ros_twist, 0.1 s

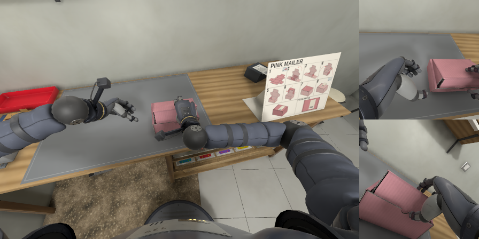R 515 -18 135, 54 7 -84, 83 10 55, 63, tips 15 8 124, 23 86 125, 6 86 125, -9 41 65, -21 39 59. L 487 168 168, 10 -61 -78, -91 -37 17, 51, tips 15 -14 124, 21 -80 125, 4 -80 125, -12 -80 121, -28 -82 109. Base. Head -3 52. Camera 126 -3 578, 62 -3 -78, -5 -100 0

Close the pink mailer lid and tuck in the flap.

right_twist: {linear: {x: -0.029, y: -0.002, z: -0.009}, angular: {x: -0.13, y: 0.61, z: -0.05}}
right_gripper: {position: 0.064}
right_thumb: {thumb_x: 0.000, thumb_y: 0.000, thumb_z: 0.000}
right_index: {index_x: 0.000, index_y: 0.000, index_z: 0.000}
right_middle: {middle_x: 0.000, middle_y: 0.000, middle_z: 0.000}
right_ring: {ring_x: 0.000, ring_y: -0.010, ring_z: 0.008}
right_little: {little_x: 0.000, little_y: 0.000, little_z: 0.000}
left_twist: {linear: {x: 0.000, y: 0.000, z: 0.000}, angular: {x: 0.00, y: 0.00, z: 0.00}}
left_gripper: {position: 0.051}
left_thumb: {thumb_x: 0.000, thumb_y: 0.000, thumb_z: 0.000}
left_index: {index_x: 0.000, index_y: 0.000, index_z: 0.000}
left_middle: {middle_x: 0.000, middle_y: 0.000, middle_z: 0.000}
left_ring: {ring_x: 0.000, ring_y: 0.000, ring_z: 0.000}
left_little: {little_x: 0.000, little_y: 0.000, little_z: 0.000}
cmd_vel: {linear: {x: 0.000, y: 0.000}, angular: {z: 0.00}}
head: {pan: 0.00, tilt: 0.00}
